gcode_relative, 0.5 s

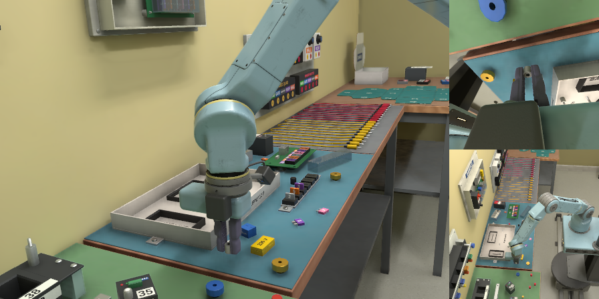R 506 351 30, 0 0 -100, 100 0 0, 11. Base. Camera 230 855 342, 47 -84 -27, -88 -47 -6

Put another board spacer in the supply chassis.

G91 G1 X49.7 Y-53.1 Z21.6 A0.0 B0.0 C0.0 S0.0
